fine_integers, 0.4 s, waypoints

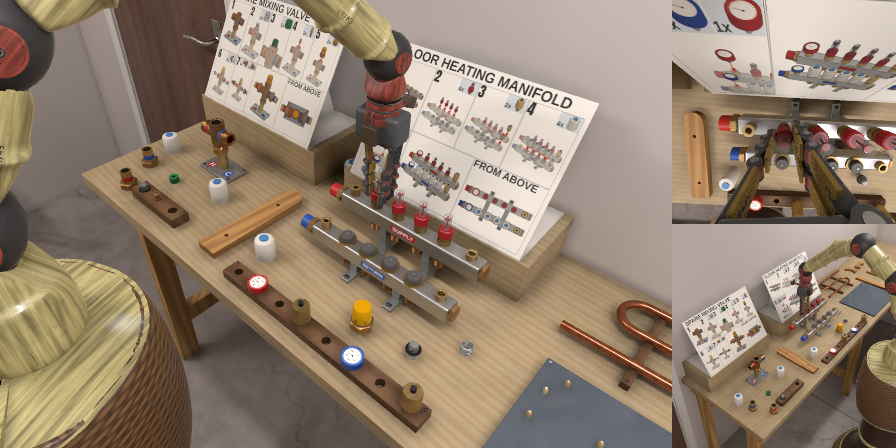R 592 -322 150, 0 0 -100, -27 -96 0, 25. Base. Camera -201 -558 760, 70 29 -65, 38 -92 0
59160,-32158,15011,-31091,4242,-19,2512,0,0,0

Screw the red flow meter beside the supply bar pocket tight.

59127,-32202,15039,-31065,4576,-24,4012,-5,5,0
